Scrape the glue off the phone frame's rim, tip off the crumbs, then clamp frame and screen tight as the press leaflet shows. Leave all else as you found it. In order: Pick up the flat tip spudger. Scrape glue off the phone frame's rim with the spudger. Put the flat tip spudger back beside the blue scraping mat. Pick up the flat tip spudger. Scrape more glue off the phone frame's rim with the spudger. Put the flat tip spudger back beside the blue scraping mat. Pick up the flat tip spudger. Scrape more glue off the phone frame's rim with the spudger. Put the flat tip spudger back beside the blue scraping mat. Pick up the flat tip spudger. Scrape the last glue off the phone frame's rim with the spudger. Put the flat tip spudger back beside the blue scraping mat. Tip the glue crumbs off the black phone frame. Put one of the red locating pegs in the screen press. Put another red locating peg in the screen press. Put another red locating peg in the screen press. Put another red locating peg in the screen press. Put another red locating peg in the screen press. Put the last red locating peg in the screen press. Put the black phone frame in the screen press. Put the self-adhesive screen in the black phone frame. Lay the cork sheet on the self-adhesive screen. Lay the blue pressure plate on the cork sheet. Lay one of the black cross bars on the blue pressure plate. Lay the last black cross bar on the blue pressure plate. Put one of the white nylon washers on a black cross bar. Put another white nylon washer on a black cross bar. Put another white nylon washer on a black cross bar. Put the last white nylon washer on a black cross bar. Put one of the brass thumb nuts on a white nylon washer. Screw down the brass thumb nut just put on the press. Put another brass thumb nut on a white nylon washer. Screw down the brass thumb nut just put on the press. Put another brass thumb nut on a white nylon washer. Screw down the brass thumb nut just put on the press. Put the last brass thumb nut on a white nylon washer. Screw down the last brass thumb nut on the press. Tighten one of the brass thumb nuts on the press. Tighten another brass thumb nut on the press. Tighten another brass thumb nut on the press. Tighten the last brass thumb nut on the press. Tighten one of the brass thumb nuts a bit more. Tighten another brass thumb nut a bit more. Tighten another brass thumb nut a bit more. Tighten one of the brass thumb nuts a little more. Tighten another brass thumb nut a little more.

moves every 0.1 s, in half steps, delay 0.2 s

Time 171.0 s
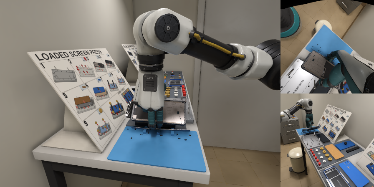C518 R511547349512578562480563425070t516505624i524589625m507590625r490543556l478541551e582515337

R501500453461500511500
R501502450461500508500
R501502448461500508500
R499504446460500510500
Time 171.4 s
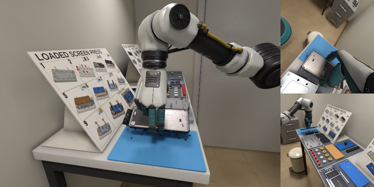C518 R510549340505592539477539411070t515505624i524589625m507590625r490543556l478541551e585518348

R499506449460500510500
R499510452463500510500
R500522462471500507500
R501534475481500503500
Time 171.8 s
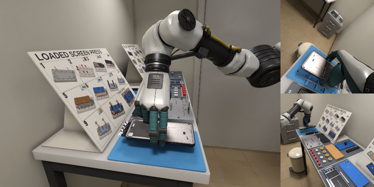C518 R509551328499599512476511404070t515505624i524589625m507590625r490543556l478541551e588520355

R500534489491502502500
R502524496
hold
R506500500
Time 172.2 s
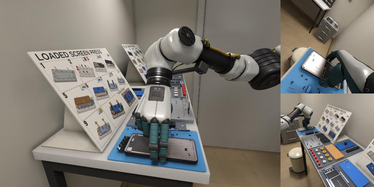C518 R509558323496600500475500403070t515505624i524589625m507590625r490543556l478541551e591522358

hold
hold
R503498500
hold
hold
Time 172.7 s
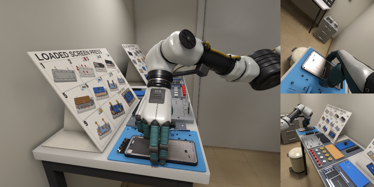C518 R509558323496600500475499403070t514505624i523589625m507590625r490543556l478541551e592523358

Rt500509500i500495500m500495499
R503496500t499500500i500499500m500499500
Rt500498500i500502500m500502500
Rt500496500i500504500m500504500
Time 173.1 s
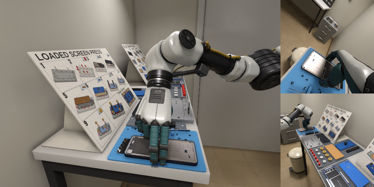C518 R509558323496600500475499403070t515504624i523589625m507590625r490543556l478541551e592523358

Rt501494500i500507500m500507500r500499502l500499501
Ri500507500m500505500r500498504l501497503
Rt500498500i500503500m500502500r500499503l501498505
Ri500499500r500499506
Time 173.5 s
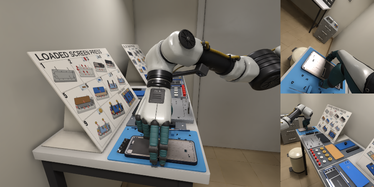C518 R509558323496600500475499403080t514499624i523594625m507594625r490542557l478541551e592523358

Rt500501500l500500502
Ri500499500r500499505l500500502
R499494501r500500502
R490494504r500500502l501500502
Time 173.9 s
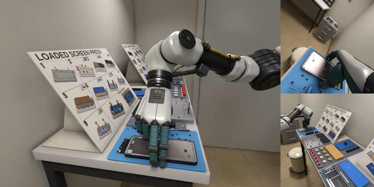C518 R509558323496600500475500403084t515497624i523596625m507596625r490541563l479539556e592523358

R483496505
R481496503l500500502
R486496502
Rl500500501
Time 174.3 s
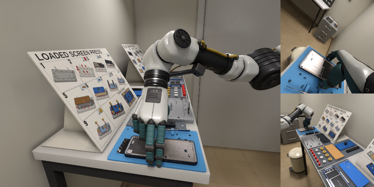C518 R506558324496600500475499403083t515498624i523596625m507596625r490540566l479539558e590522355

hold
hold
R503496500t500506500i500490500m500489500
hold
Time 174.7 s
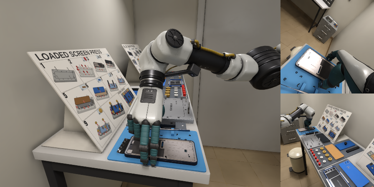C518 R504558324496600500475499403083t515498624i523596625m507596625r490540566l478539559e588520353

Rt500506500i500496500m500495500
Rt500502500
Rt500510501i500498500m500497500r500500499l501500499
Rt501516500i500494500m499493499r500500497l501500497
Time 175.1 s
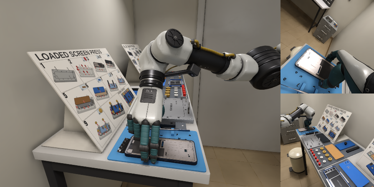C518 R504558324496600500475499403073t515501624i523589625m507589625r490540566l478539559e588520353

Rt501519500i500491500m499490499
Rr500500497l501500497
Rt501518500i499490500m500489499r500500497l501501497
hold
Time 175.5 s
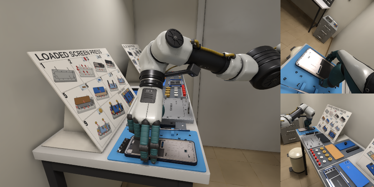C518 R504558324496600500475499403070t515504624i524589625m506589625r490540563l479539557e588520353

Rr500500497l500500498
Rt500519499l500500498
Rr500501497
hold
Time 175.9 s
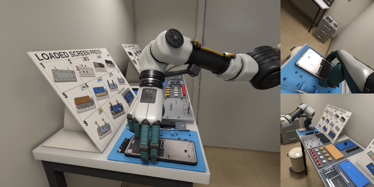C518 R504558324496600500475499403070t515503624i523588625m506588625r490540560l479540554e588520353

Rr500501498l500501499
R503494500
R504476504
R505456514503500500500r499501499l500501499
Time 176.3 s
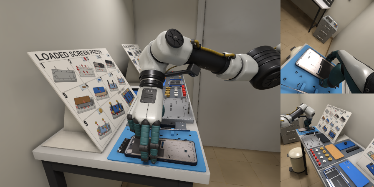C518 R504558324496600500475499403070t515504624i523588625m506588625r490541558l479540552e588520353

R507458543511498498500
R510472573519498497500
R510484591520500495500r500501499
R512490592521500494500
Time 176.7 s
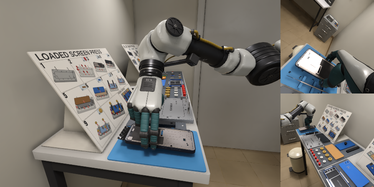C518 R505552330497600506476505403070t515504624i523588625m506588625r490542557l478541551e587518355

R511492585527500494500
R510490570530500494500
R507486540533500494500
R505486512536502494500
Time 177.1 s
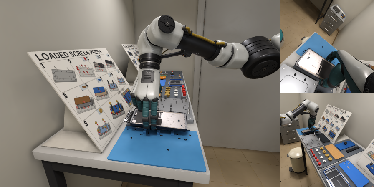C518 R506551350501597523476522405070t515504624i523588625m506588625r490543556l478541551e586513359

R502486490538502495500
R501486483540502493500
R499488482540502493500
R501488483540502493500
